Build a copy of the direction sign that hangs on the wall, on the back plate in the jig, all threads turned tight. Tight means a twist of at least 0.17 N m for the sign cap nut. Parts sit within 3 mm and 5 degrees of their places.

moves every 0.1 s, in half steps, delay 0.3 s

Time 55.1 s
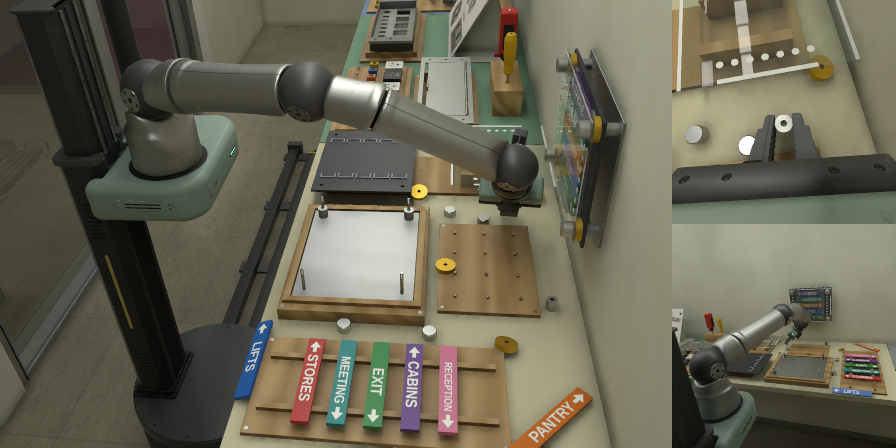C536 R571687519516577562597500475018e480612506

R430478431500512503500
R430480431500512500500
R432480432500510500500
R432478432500512500500
R432478432500512500500
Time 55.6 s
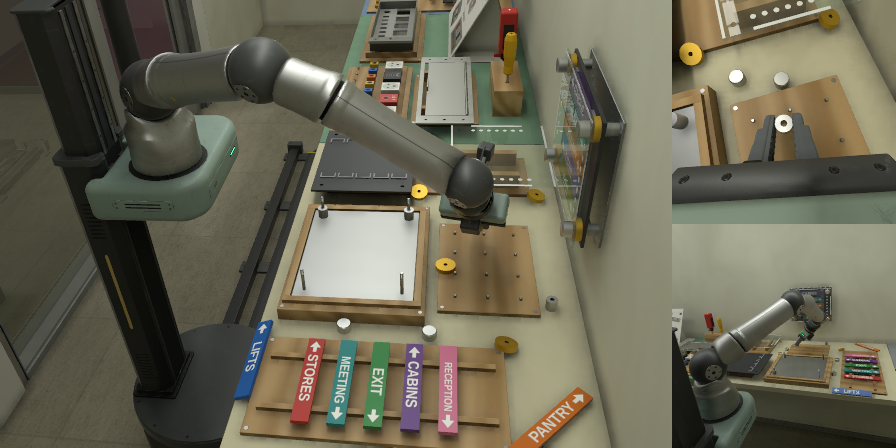C536 R552681499523577559593500464018e464596492

R432478432501510501500
R432480432501510501500
R432480432500512500500
R433480434500512500500
R441482440501510501500
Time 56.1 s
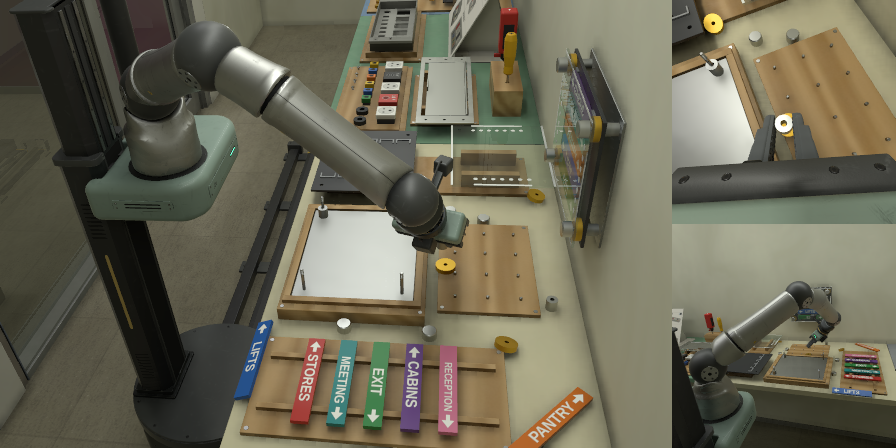C536 R535676482529577557589500455018e447585483

R450486451501508501500
R466490466
R481494480500502500500
R491498492
hold
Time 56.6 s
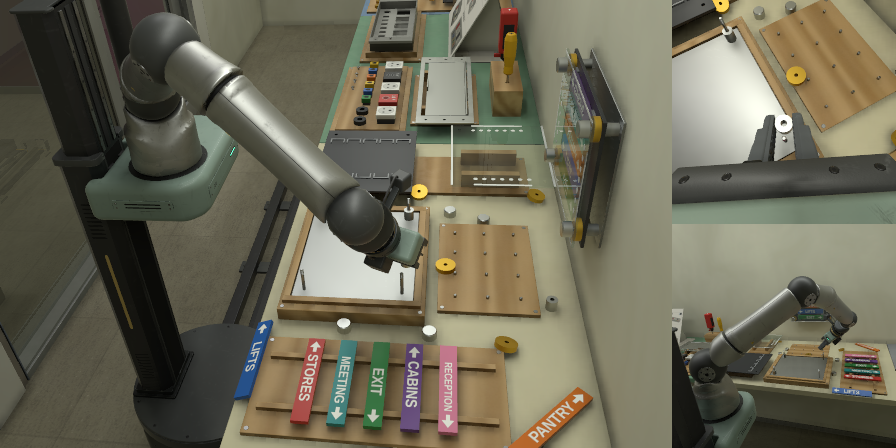C536 R516670464535577554584500445018e434580479

R500500500
hold
hold
R503504500
R504510498
R503512500
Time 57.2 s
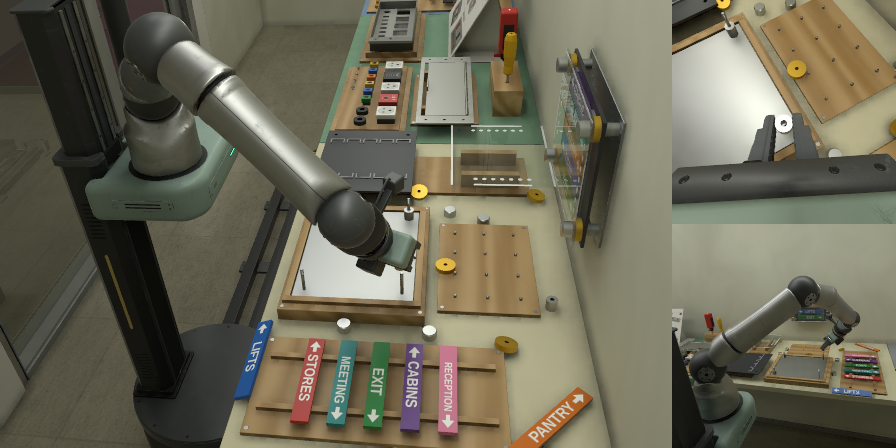C536 R514670463535577554583500445018e432579479

R500510500
R500510500
R500512500
R500510500
R500510500
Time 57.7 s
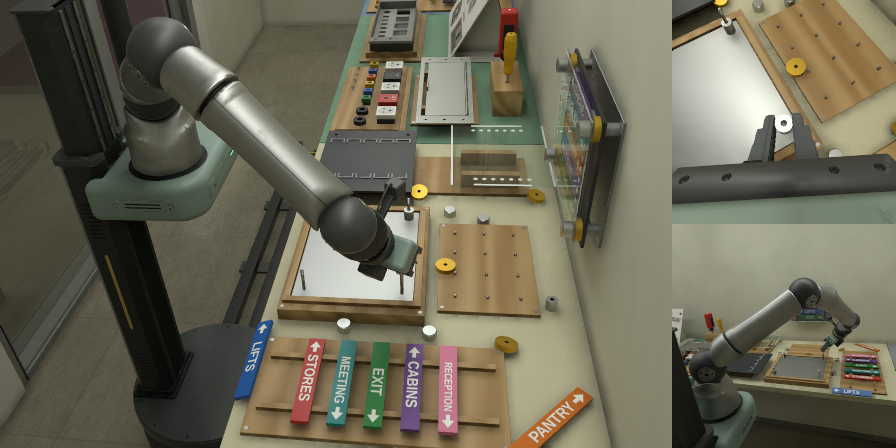C536 R515672463535577554583501445018e432581478

hold
R500500500
hold
hold
hold
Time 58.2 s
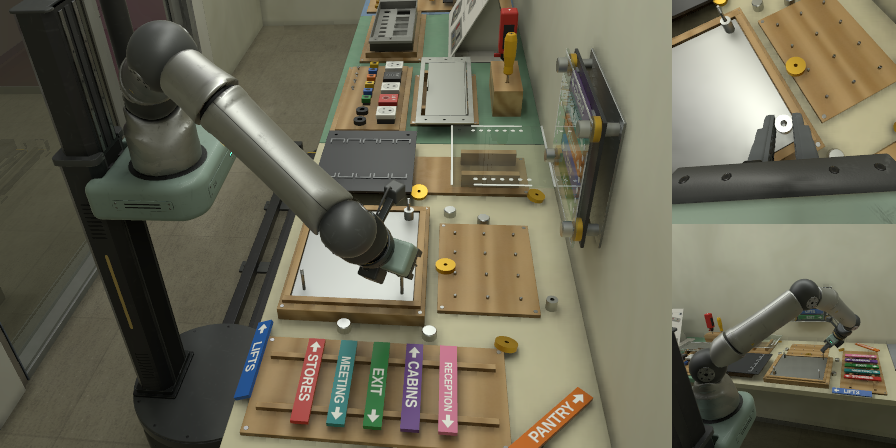C536 R515673462535576554584500445018e432582477

hold
hold
R500502500
R500504500
hold
R500506500
hold
hold
R501504501
hold
R501506499
hold
R499504499
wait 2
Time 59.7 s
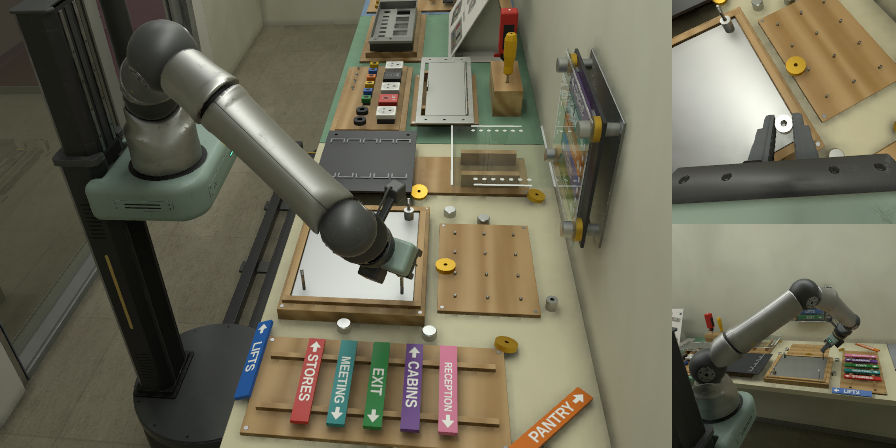C536 R515673462535577554584501445018e433582478

R497506500
R496506502
R497504503
R500506503
hold
R503504503500500500500
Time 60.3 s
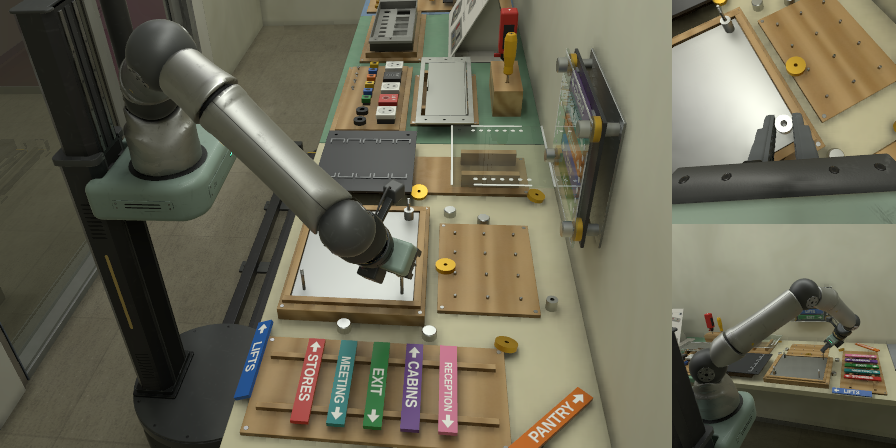C536 R515673462536576554583500445018e432581478

R504504501
R506504500
R500502500
hold
R500502500
R500504500
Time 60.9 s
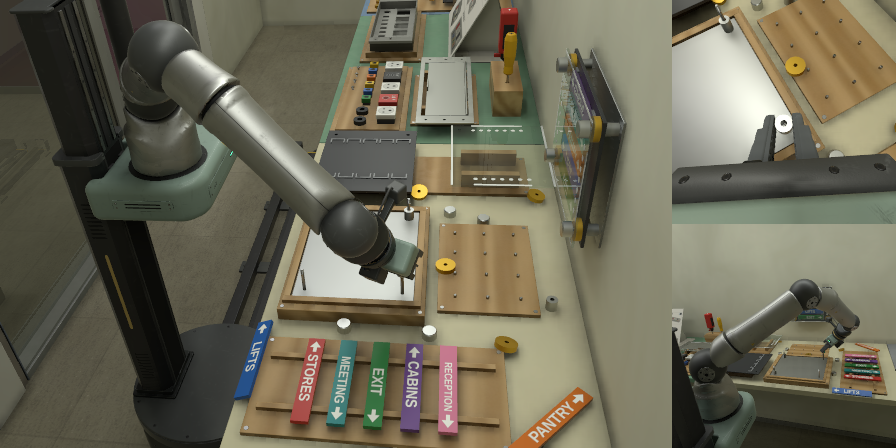C536 R515674463535577554583500445018e433582478

R500506500
R500506500
R500504500
R500504500
R500504500
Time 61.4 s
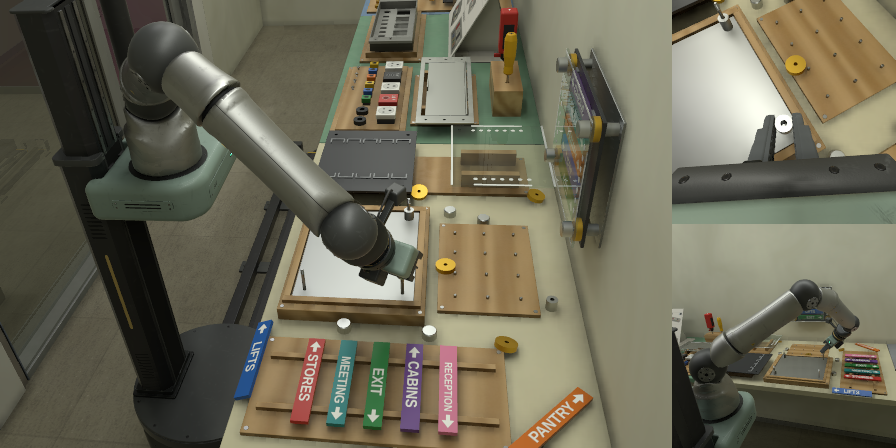C536 R515675463535577554583500445018e433582477

R500506500
R500506500
R500504500
R500504500
R500504500
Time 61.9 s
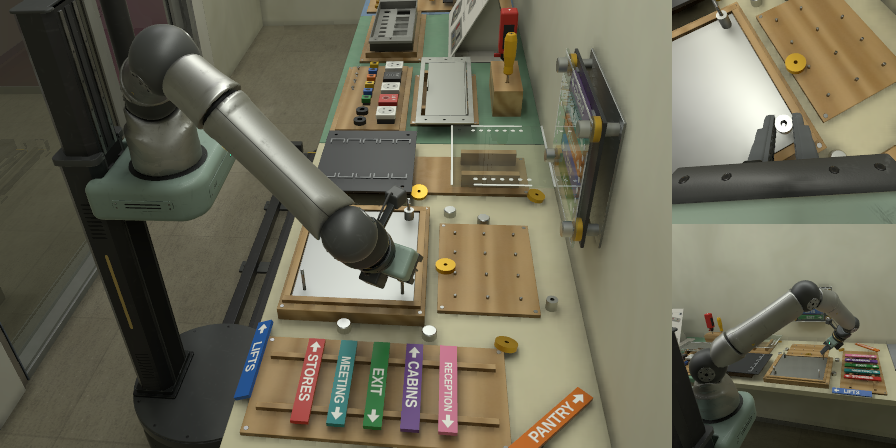C536 R515676463535577554583500445018e433583477

R500504500
R500504500
R500506500
R500506500
R500504500
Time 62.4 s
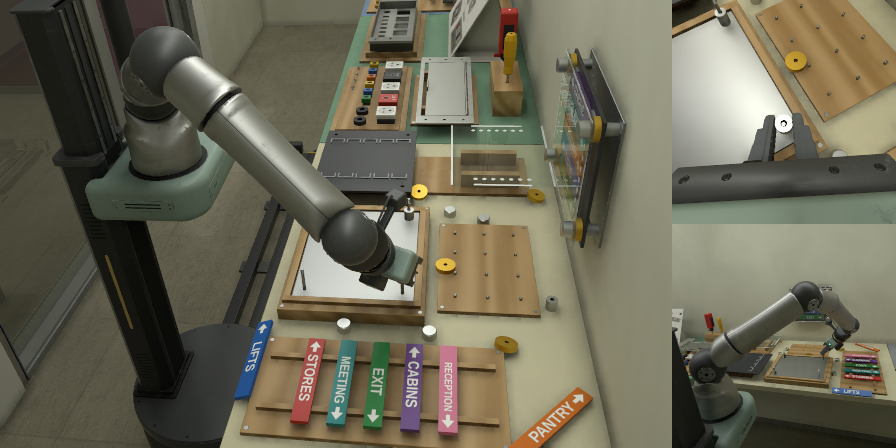C536 R515677463535577554583500445018e433584477

R500504500
R500506500
R500506500
R500504500
R500504500
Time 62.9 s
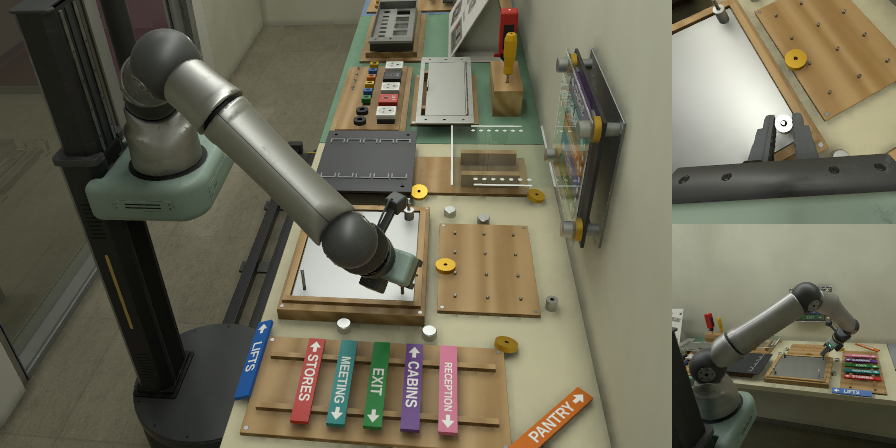C536 R515679463535577554583500445018e433584476

R500504500
R500504500
R500504500
R500506500
hold
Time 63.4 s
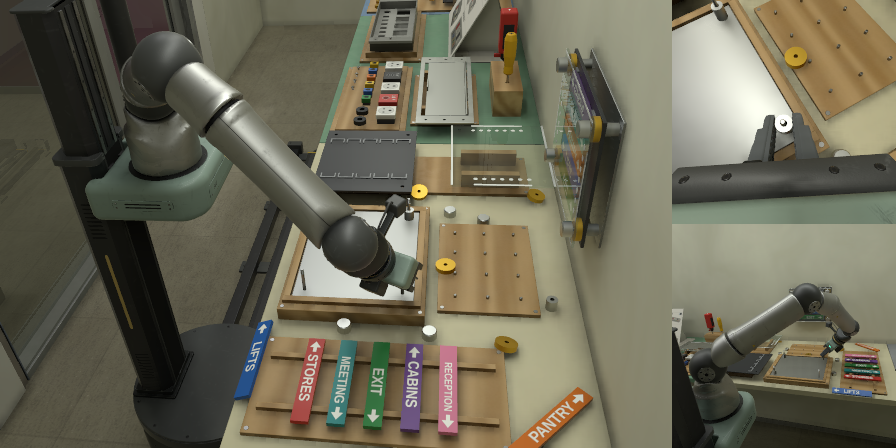C536 R515680463535577554583500445018e433585476

R500504500
R500504500
R500506500
R500504500
R500504500
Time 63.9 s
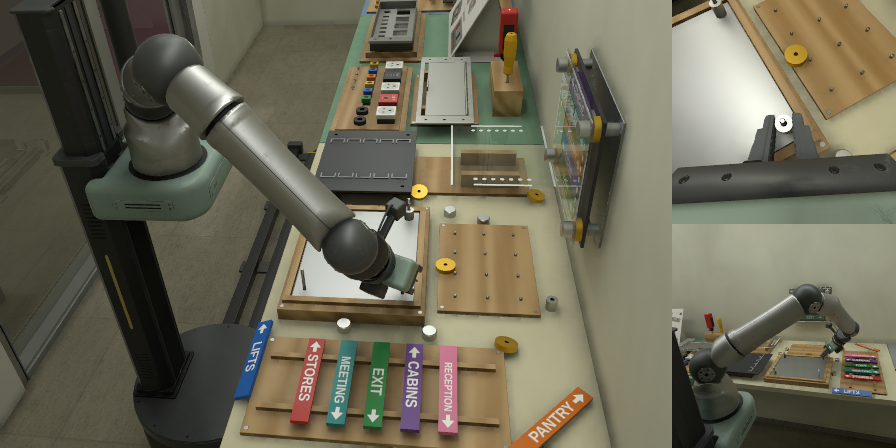C536 R515681463535577554583500445018e434586476

R500504500
R500506500
R500506500
R500504500
R500504500
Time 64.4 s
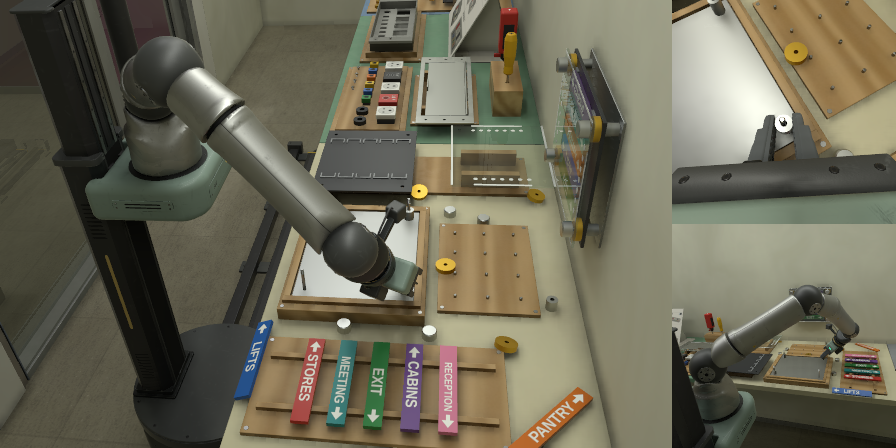C536 R515683463535577554583500445018e434587475

R500506500
R500506500
R500504500
R500504500
R500504500
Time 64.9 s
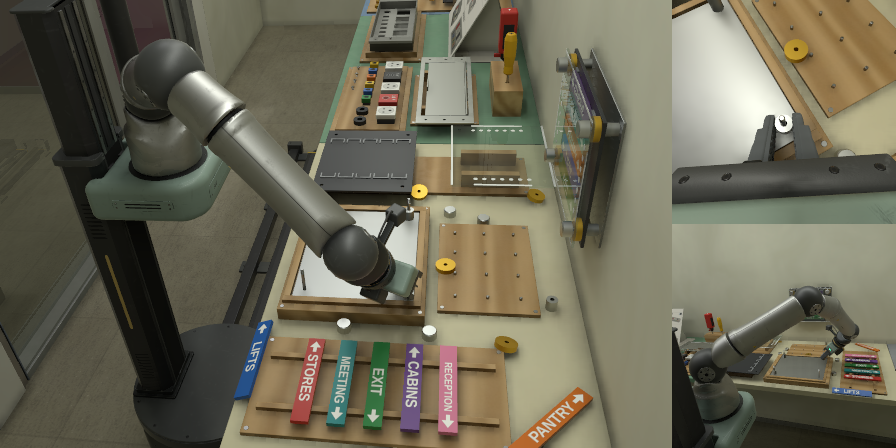C536 R515684463535577554583500445018e434588475

R500506500
hold
R500508500
R500506500
hold
hold
R500504500501500501500
R500500500500500500500
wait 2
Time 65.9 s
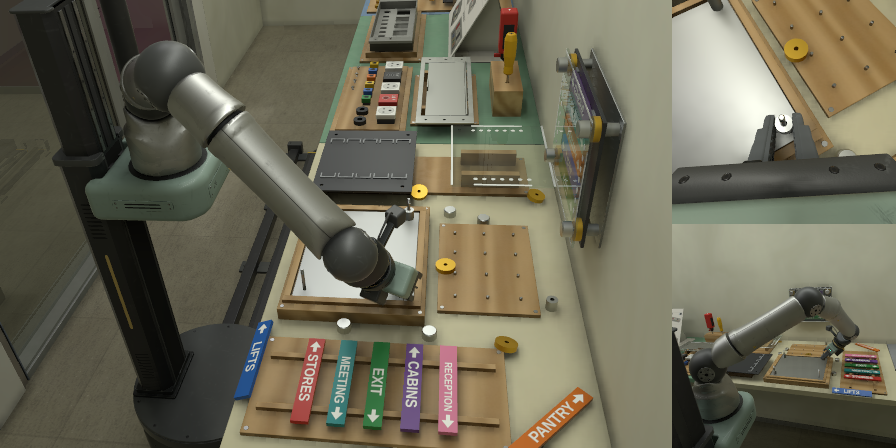C536 R515684463536576554583500445018e434588475

hold
hold
R500500500500500500510
R500500500500500500507
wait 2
R500496500
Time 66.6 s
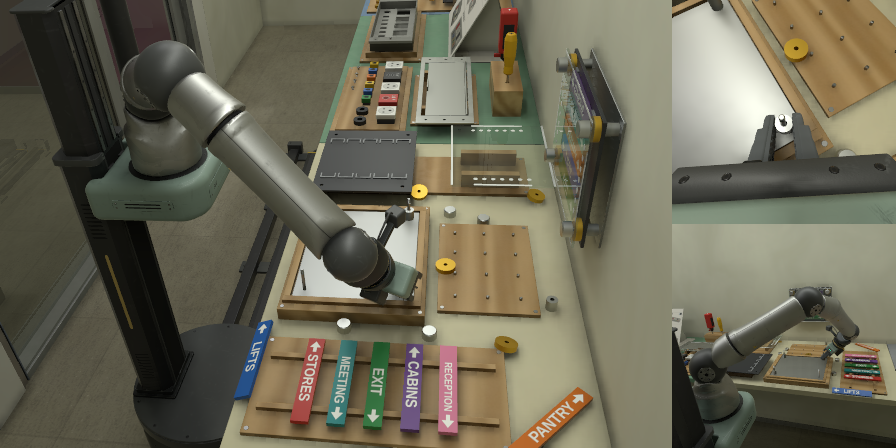C536 R515684463536576554583500445028e434588475

R500488500
R500476500
R500454500
R504440498500502500500
R517446499499508504500
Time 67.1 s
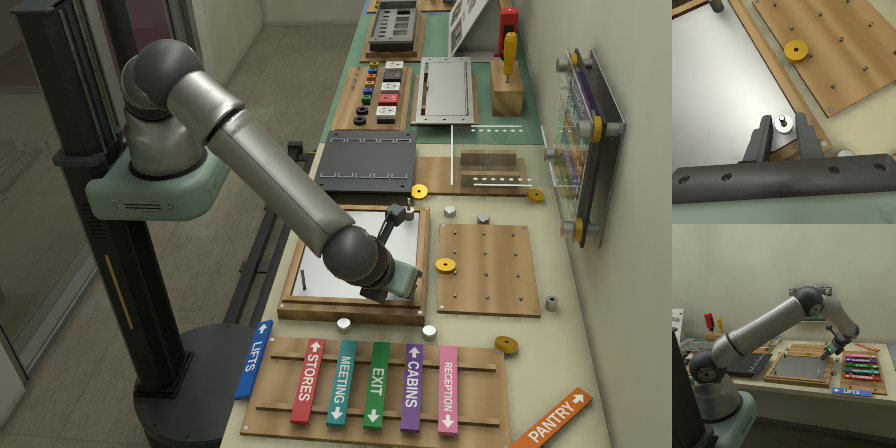C536 R515683463536576554583500445025e434587475

R532462497498516509503
R544484497495524512500
R549502493494530513500
R554512495494532513500
R556512495495532512500
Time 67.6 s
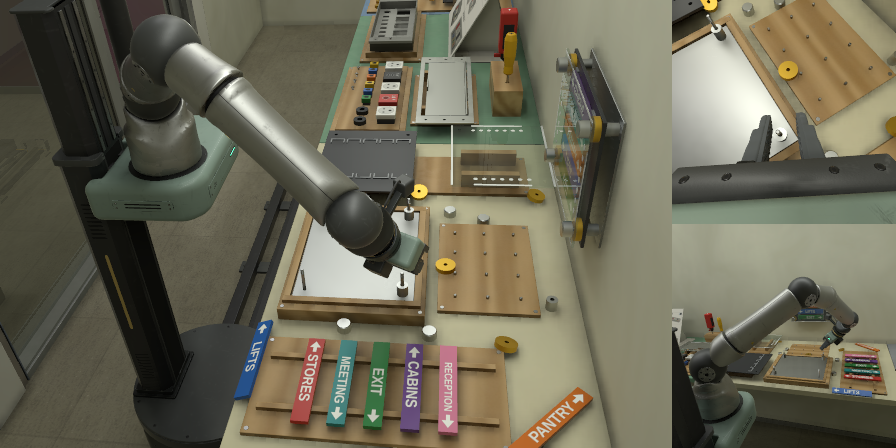C536 R519670462536578551580502440028e434580480

R555512493493534510500
R556514492492534509503
R556512495493534507500
R555512493495534506500
R555512493496534504500
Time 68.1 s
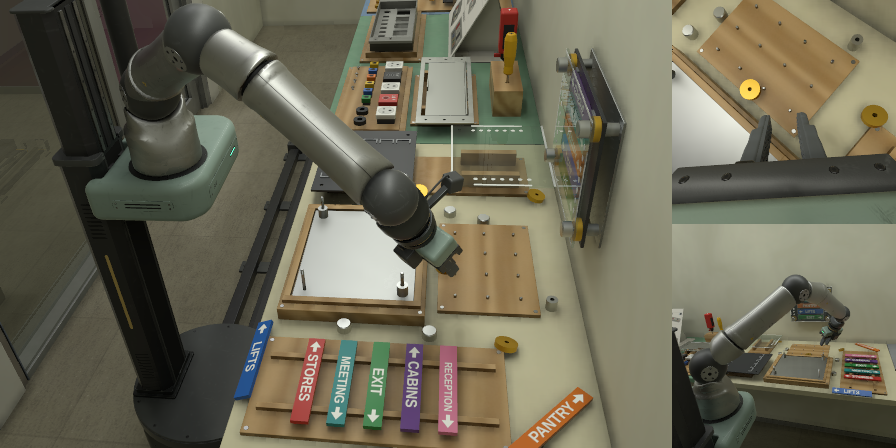C536 R534673461540585534557506418028e445579486

R555512493494536503500
R556512495494536503500
R556510495496534502500
R556512492496534499503
R553512492494534497500
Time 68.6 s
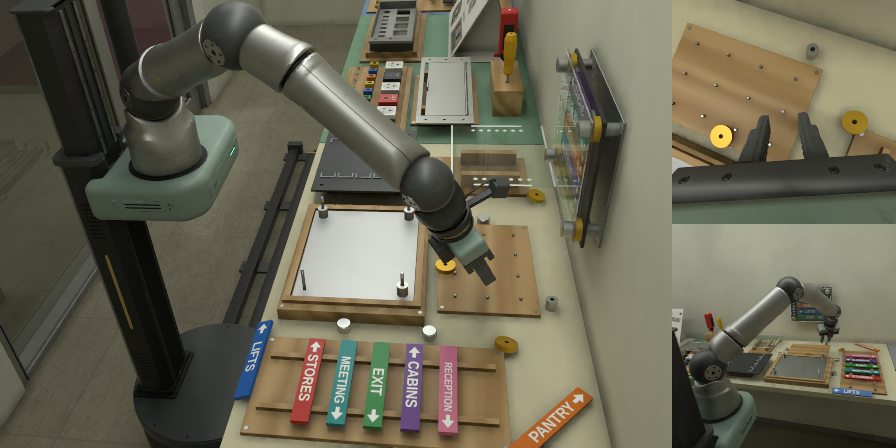C536 R549676459543589516526505404031e458582494

R548510495496532499500
R541508497497526497500
R527504497497518497500
R515502498499510499500
hold
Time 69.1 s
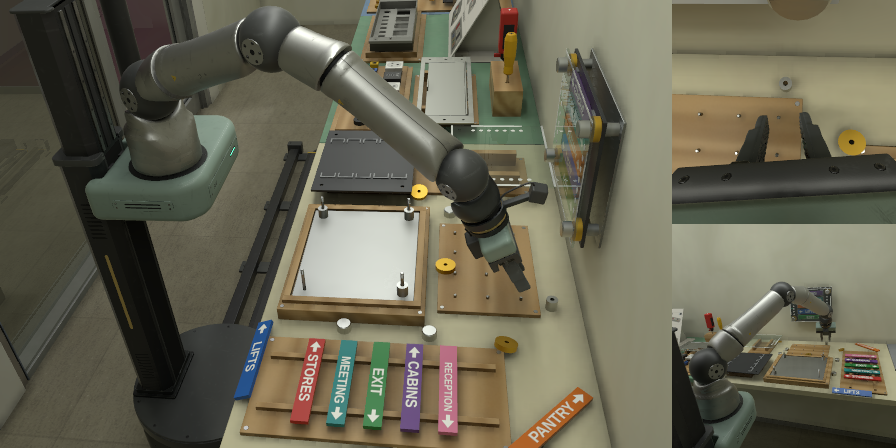C536 R565679457545589498494501400034e470588503

hold
R500500500
hold
R501502499
R506508500
R511518499
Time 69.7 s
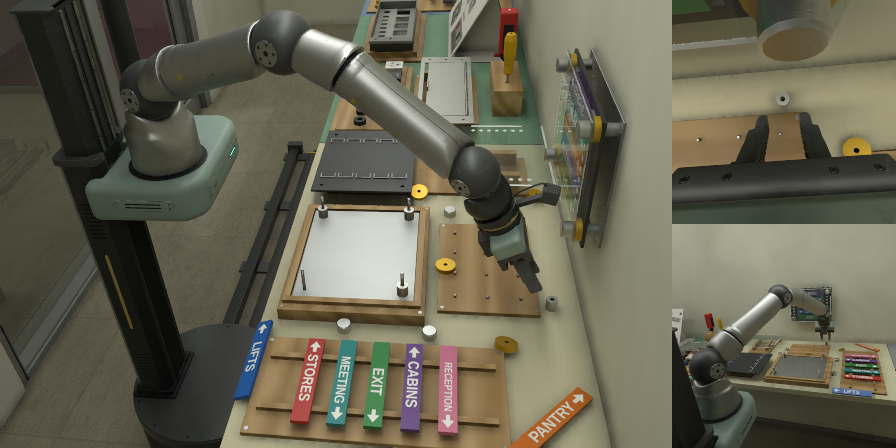C536 R569680457546589493485500401034e473590506

R523532499499500499500
R530540497
R527538497
R521530498
R517524496
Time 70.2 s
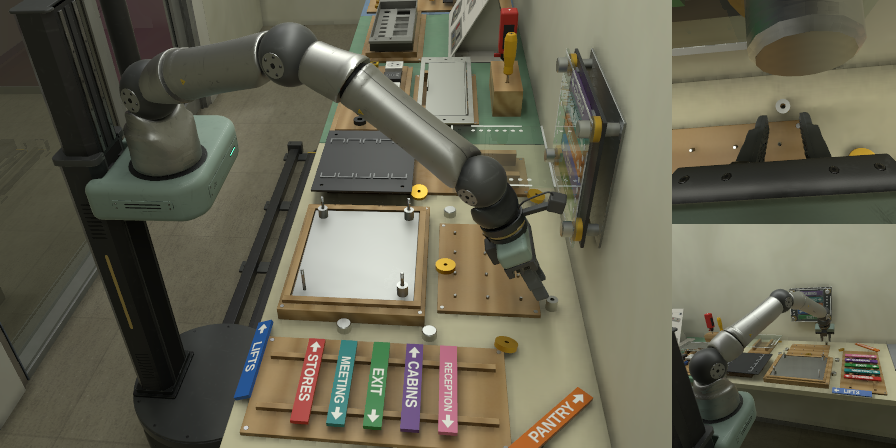C536 R572685456546588493485500401034e475595505

R513518498
R506508500
hold
R500500500
R500500500500500500492
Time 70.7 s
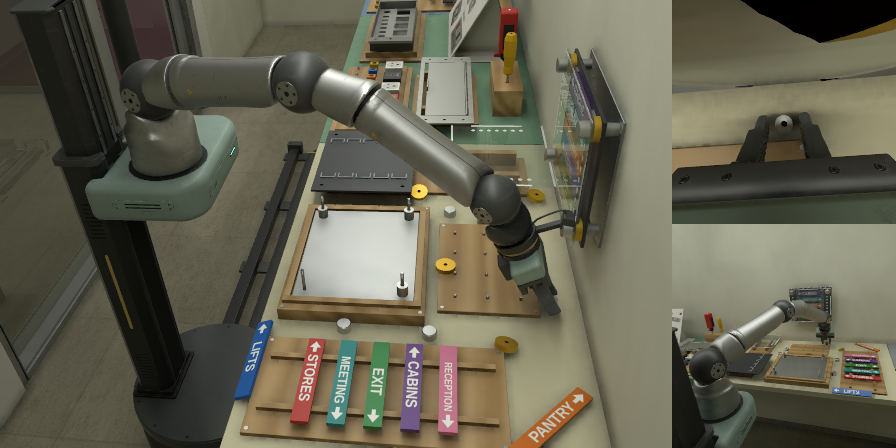C536 R577692456546588493485500401034e479607505

hold
hold
hold
R500500500500500500474
hold
hold
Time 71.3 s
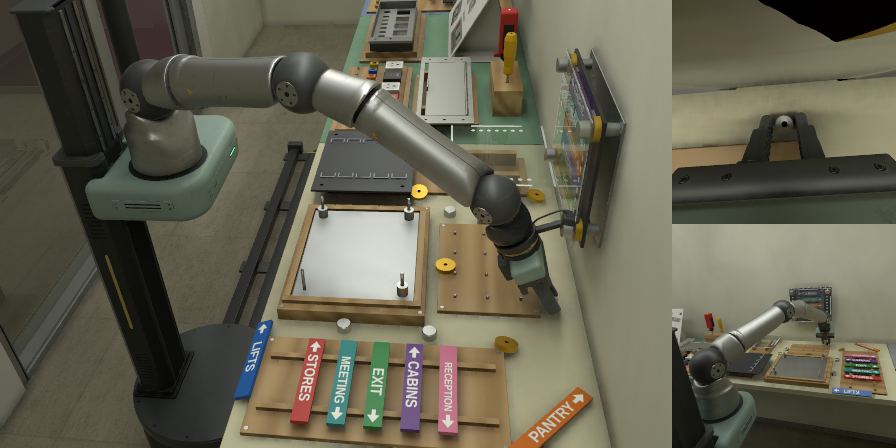C536 R577692456547588493485500401026e479608505

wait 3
R497490500
R492478500
R479460502
R462446506
R439440507500504500500
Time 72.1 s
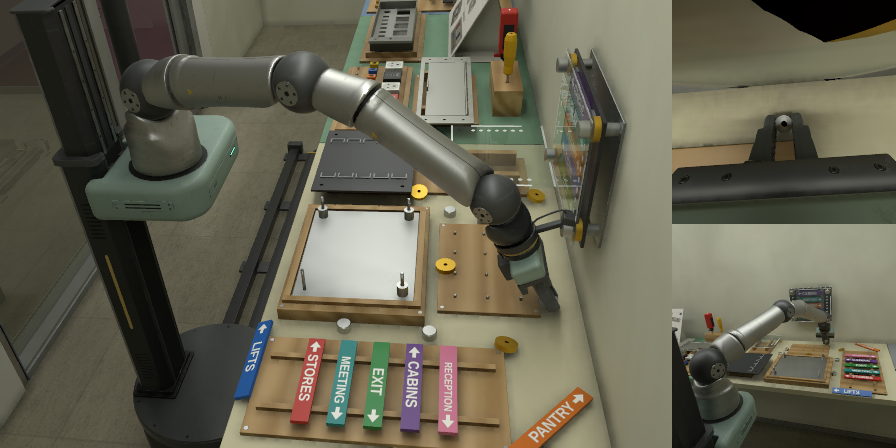C536 R577691456547588493485500401017e479607505

R421444509501508501500
R411454511501508501500
R406464511501508501500
R403474512501510501500
R400482512500510503500
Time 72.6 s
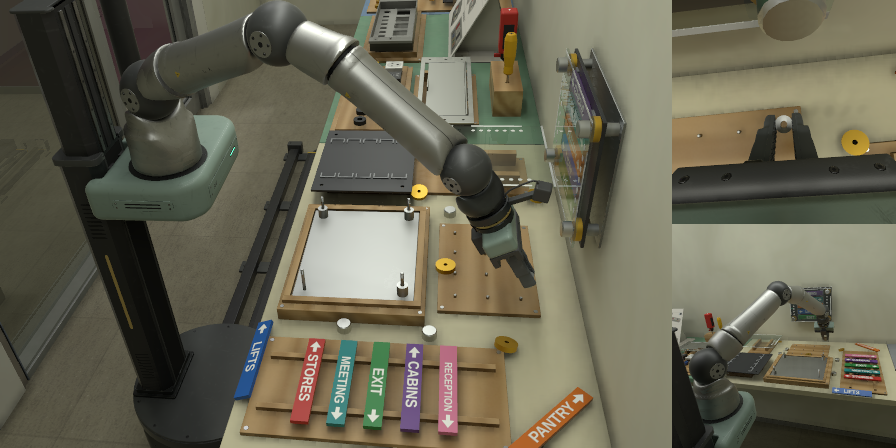C536 R564678457547588491482500402017e470584506

R399490510500510503500
R399494510501510501500
R400498512501510501500
R399498513501512501500
R397500512500512500500
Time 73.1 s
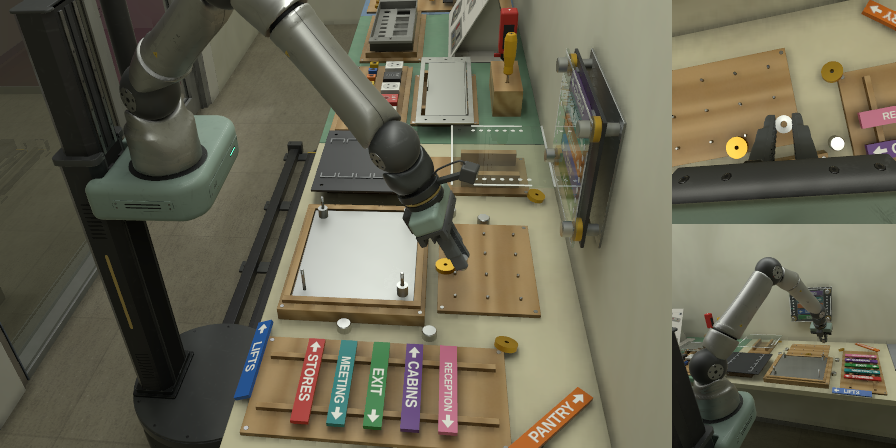C536 R537671461545588487473499404017e453562509

R399500510500510500500
R399502510501510501500
R400502512501510501500
R399502513500510500500
R400500512500510500500
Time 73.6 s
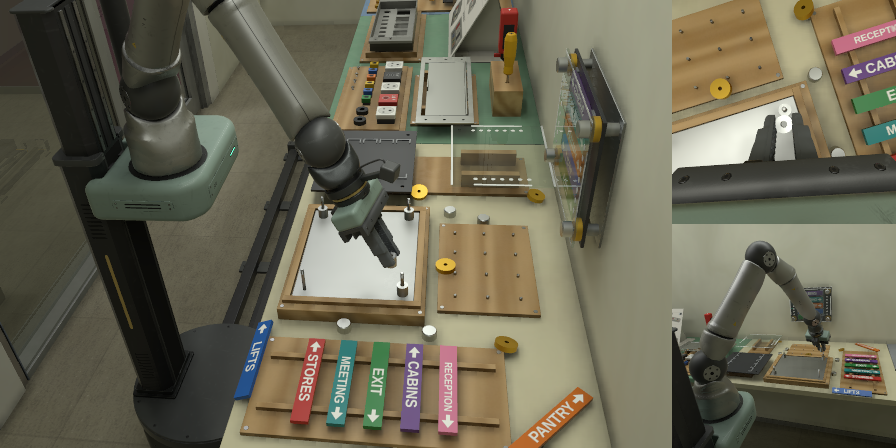C536 R508670464544588482463500407017e434550510

R411500511500508500500
R427502509501506499500
R449502505501504499500
R470502503500504500500
R487502502
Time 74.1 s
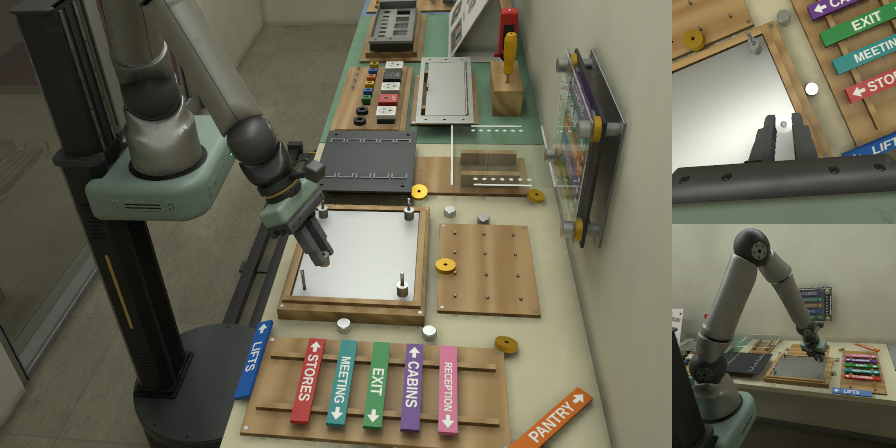C536 R481670467542588478454499411017e414544510

hold
hold
hold
R500500500
R500504500
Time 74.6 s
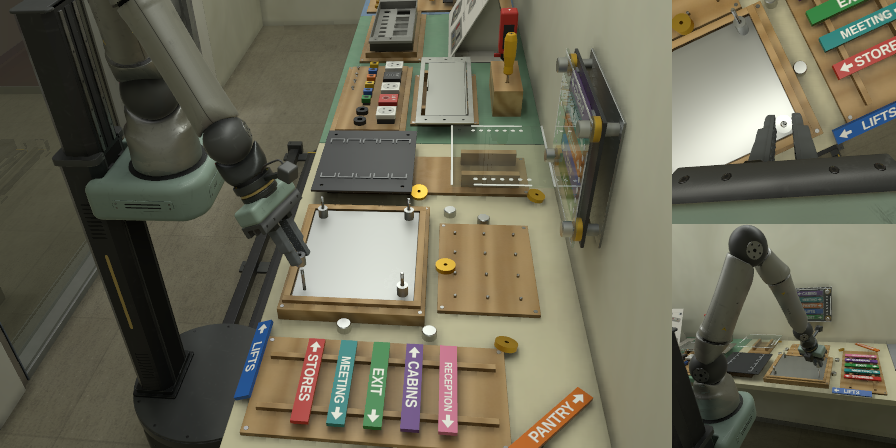C536 R473671468541588477452500412017e407543510

R500508500
R500512500
R499512501
R500510500
R500510500
R500508500
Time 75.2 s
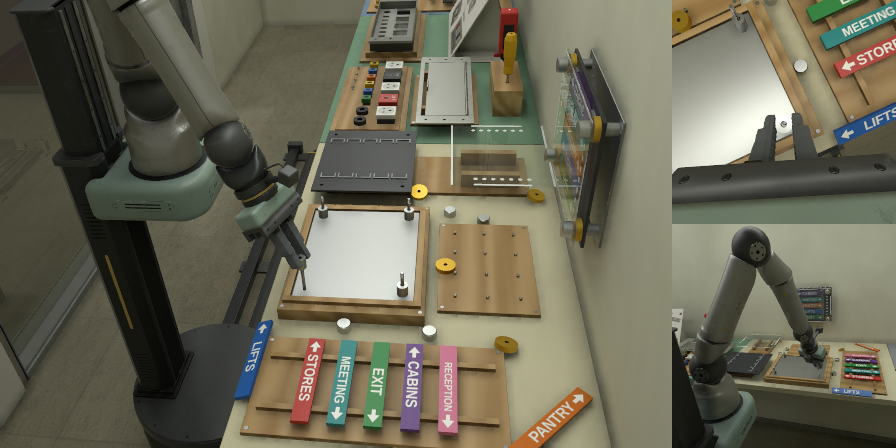C536 R473673468541588477452500412017e407544508

R499506501
hold
hold
hold
R500510500
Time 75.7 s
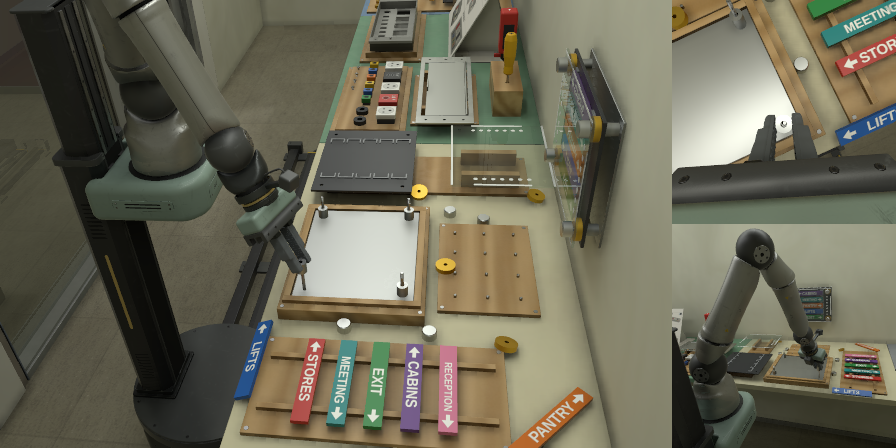C536 R473675468542588477452500412017e407546506

R500520500
R500532500
R500540500e495530455
R500534500
R500522500500500500510
R499512501500500500508
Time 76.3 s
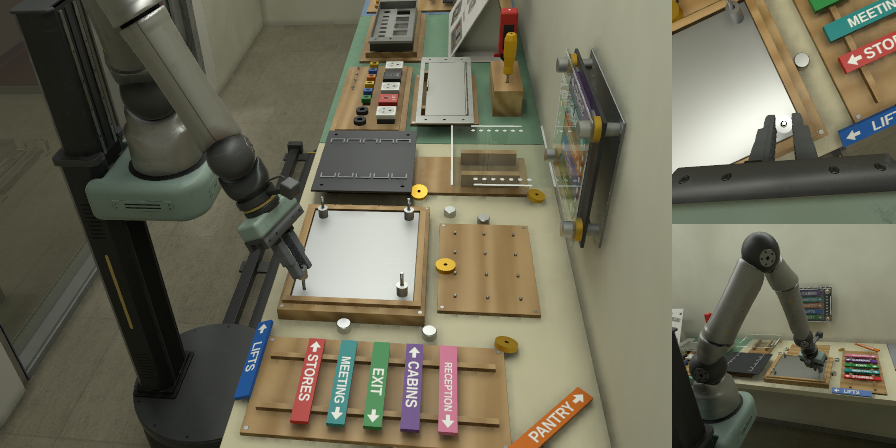C536 R473679468541588477452500412017e408549501

hold
hold
R501498499
R501488499
R500474500
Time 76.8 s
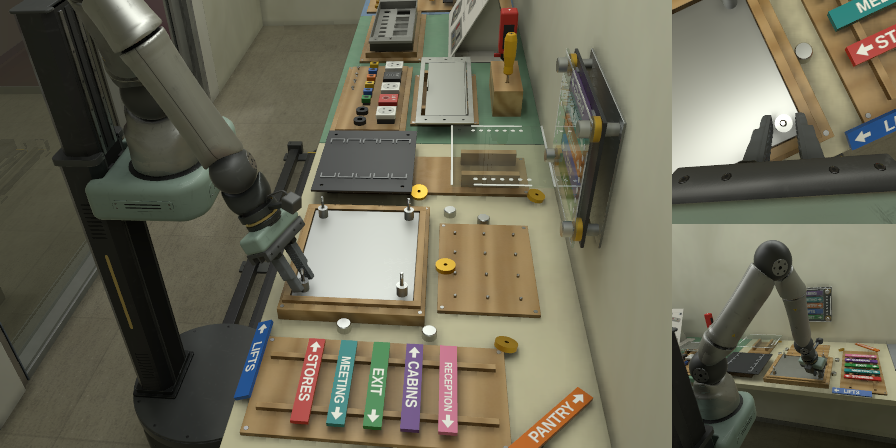C536 R473685468541588477452500412025e407553495

R499452501
R497438500501500501500
R493440502506506505500
R490448502510514509500
R487462502512520514500
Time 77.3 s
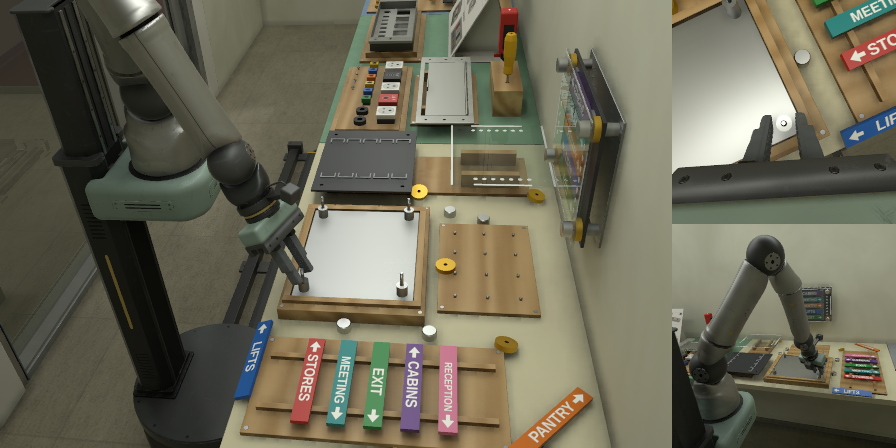C536 R473678468541588477452500412025e407549501

R482478502513522515500
R479488502515524513500
R475490501513526512500
R480492504510526501500
R490494502509524484500
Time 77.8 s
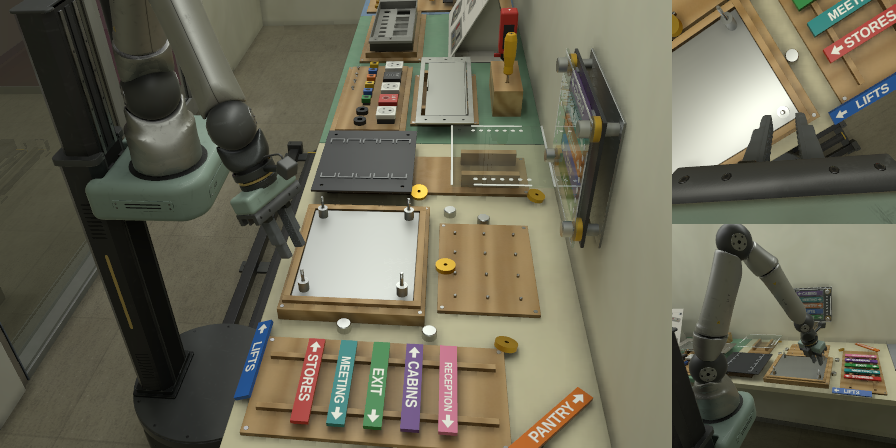C536 R470666469530593481440503420025e418539524

R492496500507522474500
R492498500509522473500e446498476
R492498503510522471500
R493496502511520470500e455502481
R492496503513520471500
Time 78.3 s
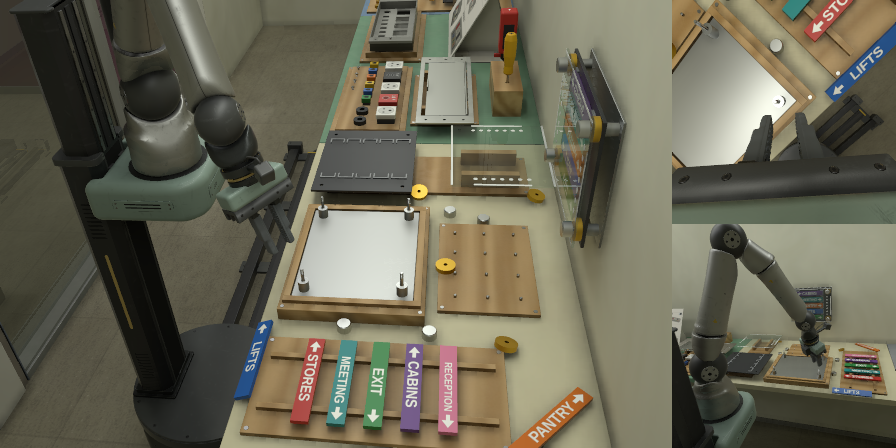C536 R465664470532593484424516437025e416538526

R493498502514520472500
R490502502514520472500
R492504500514520472500
R492506500516518471500
R492510500516516471500
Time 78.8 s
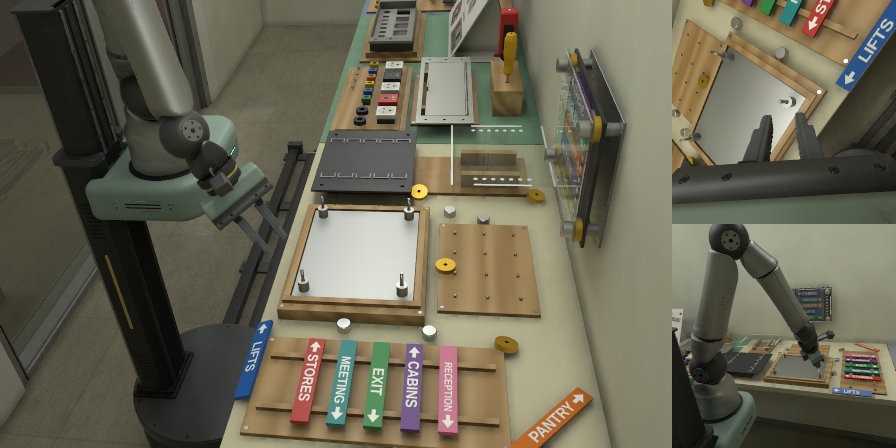C536 R463663470553583485421543457025e404539520

R492512503516514471500
R493512502514512470503
R494512500511510467500
R496512502510508466500
R496510502508506464500
